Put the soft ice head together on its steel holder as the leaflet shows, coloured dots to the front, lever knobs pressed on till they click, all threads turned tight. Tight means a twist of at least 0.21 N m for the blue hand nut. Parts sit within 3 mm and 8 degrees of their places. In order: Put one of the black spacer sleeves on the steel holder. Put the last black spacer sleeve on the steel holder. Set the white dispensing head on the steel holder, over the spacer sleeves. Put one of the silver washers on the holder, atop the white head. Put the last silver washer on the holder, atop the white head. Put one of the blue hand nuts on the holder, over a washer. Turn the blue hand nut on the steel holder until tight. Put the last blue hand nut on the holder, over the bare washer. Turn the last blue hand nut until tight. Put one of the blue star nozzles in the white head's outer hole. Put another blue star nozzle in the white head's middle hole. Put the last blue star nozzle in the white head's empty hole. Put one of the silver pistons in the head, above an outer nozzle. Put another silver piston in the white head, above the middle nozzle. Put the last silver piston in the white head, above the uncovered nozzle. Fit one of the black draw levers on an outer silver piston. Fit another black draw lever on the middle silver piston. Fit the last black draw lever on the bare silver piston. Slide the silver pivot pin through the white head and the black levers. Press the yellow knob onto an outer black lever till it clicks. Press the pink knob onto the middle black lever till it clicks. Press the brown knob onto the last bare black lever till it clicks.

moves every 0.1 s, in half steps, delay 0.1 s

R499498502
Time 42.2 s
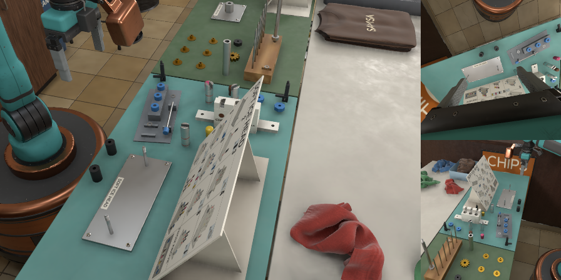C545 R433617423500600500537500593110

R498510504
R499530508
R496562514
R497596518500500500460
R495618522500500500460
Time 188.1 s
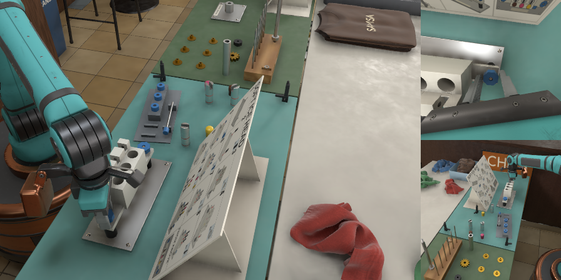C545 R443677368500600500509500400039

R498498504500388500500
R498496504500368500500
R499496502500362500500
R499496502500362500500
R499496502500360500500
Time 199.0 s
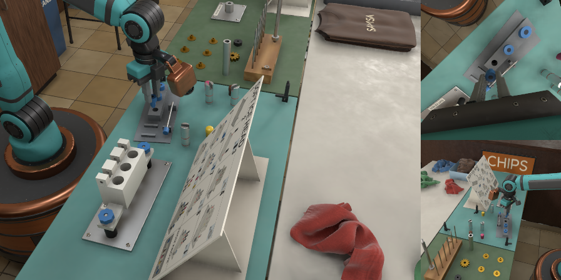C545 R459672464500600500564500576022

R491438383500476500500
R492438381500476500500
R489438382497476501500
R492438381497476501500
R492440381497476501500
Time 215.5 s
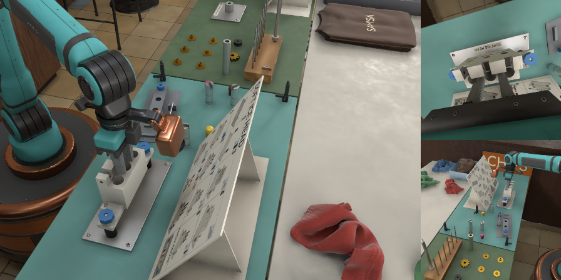C545 R452664394500600499527502596030

R502440555500500500508
R507458592
R509480621
R510496639
R511508644503500499500
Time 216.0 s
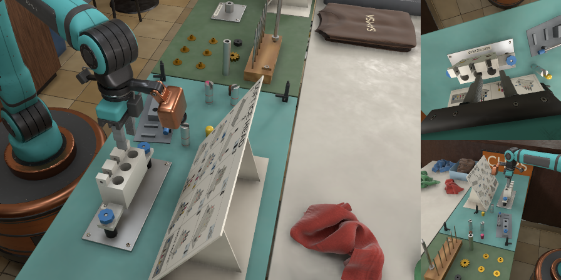C545 R453654407500600498527502596038

R511520642
R510530641
R510538639
R510542639
R510544639
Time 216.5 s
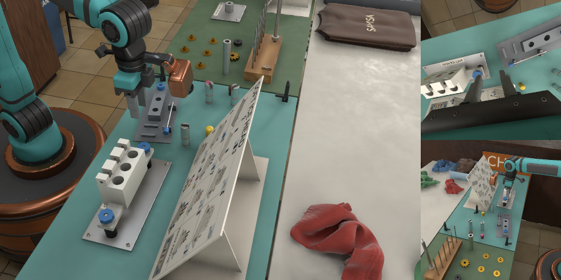C545 R456659436500600499527501596038

R510544639
R510542639
R510542639503500499500
R511544637
R510544635
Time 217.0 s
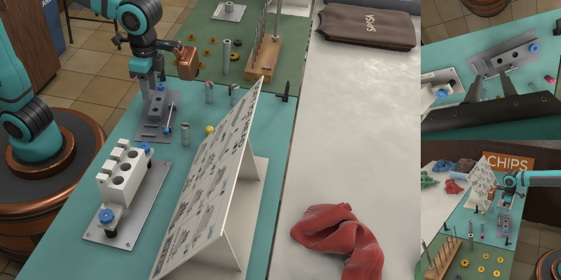C545 R459668465500600499527501596038

R509540626
R507536612
R505526585
R504518558
R502508531
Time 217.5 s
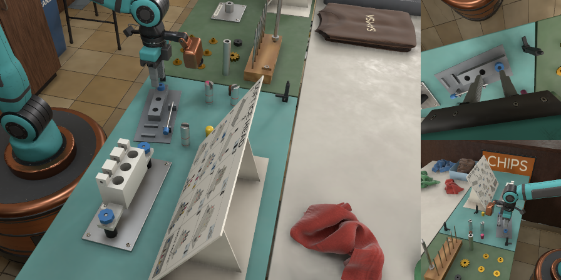C545 R461676490500600499527501596038

hold
R498500504
hold
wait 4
R499498497
hold
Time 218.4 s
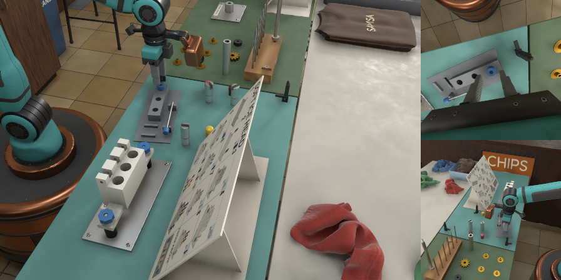C545 R461678494500600500527500596038

hold
hold
R498510499
R498520499
R498528499
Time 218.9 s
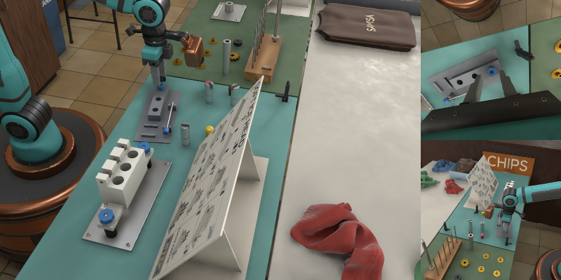C545 R461679494500600500527500596038

R498528499
R498524499
R498518499
R498510499
hold
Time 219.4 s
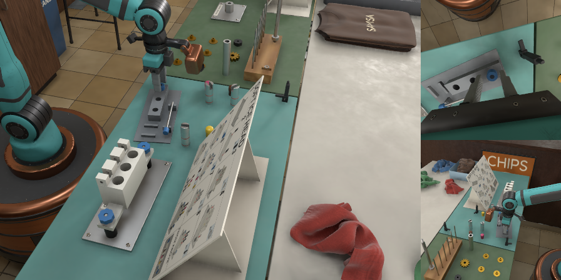C545 R461684493500600500527500596038

hold
hold
R499498502
R500498504500500500462
hold
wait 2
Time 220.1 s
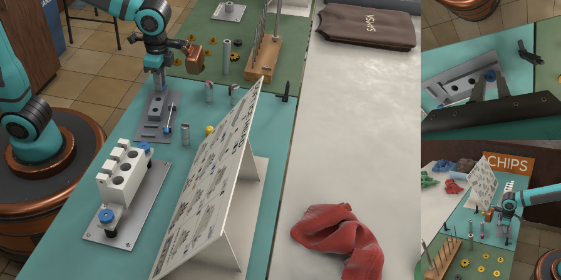C545 R462685494500600500527500596022

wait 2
R497476501
R497454497
R496430479
R494420452
R491426418
R487436392
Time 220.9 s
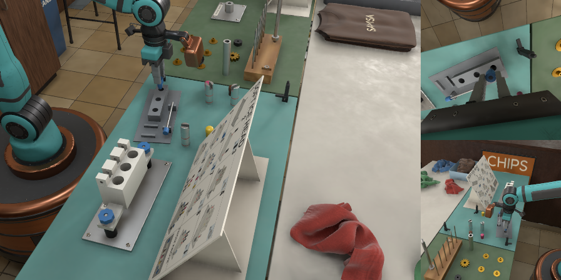C545 R461675491500600500527500596022

R486448375
R485452367
R485454367
R483454367
R485452367
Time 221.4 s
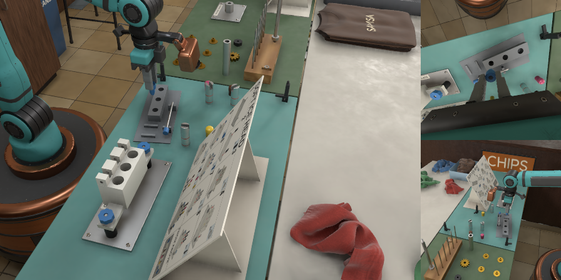C545 R459664466500600501528499596022

R485452367
R485454367
R484454365
R484454365
R485454366
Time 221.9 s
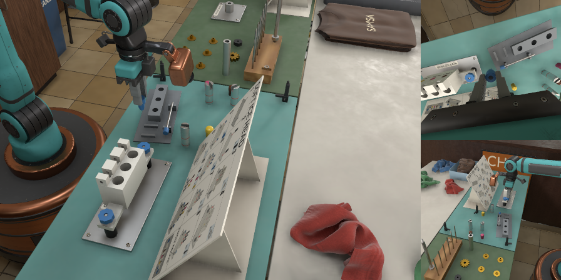C545 R455654438500600501528499596022

R485460366
R485466366
R484478363
R484488363
R485500366
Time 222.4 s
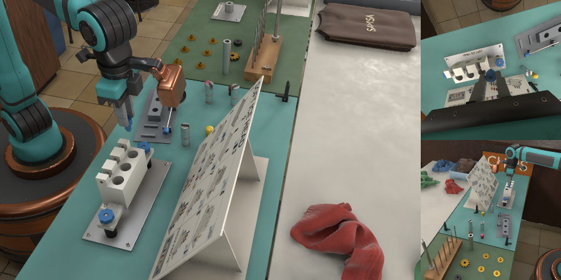C545 R452646409500600501527499596022

R485508376
R489528404497498501500
R492548438
R495552470
R498544490
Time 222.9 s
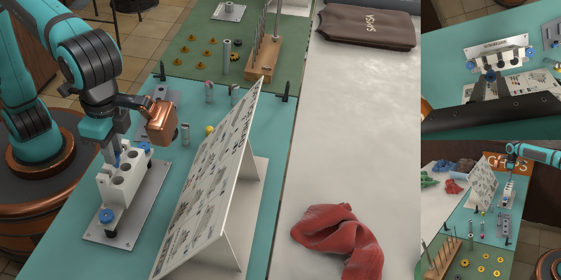C545 R449650385500600500527500596022

R498524499
hold
hold
hold
hold
hold
